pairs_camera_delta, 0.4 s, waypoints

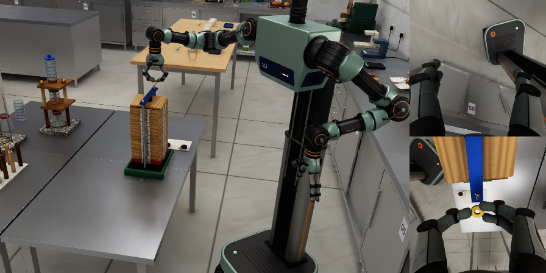R -249 -277 1976, -5 89 45, -99 -11 12, 14, tips 0 -18 130, 12 10 130, -12 15 131. L 409 204 1576, -4 89 45, -22 -45 87, 126, tips 0 75 145, 12 -74 147, -12 -74 147. Base. Camera 1085, 4 -89 -45

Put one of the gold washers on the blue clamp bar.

R: position x=-2 y=+7 z=-5 grip=-14 thumb thumb_x=+0 thumb_y=+4 thumb_z=-2 index index_x=+0 index_y=-1 index_z=-1 middle middle_x=+0 middle_y=-5 middle_z=-3 | L: position x=+0 y=+0 z=+0
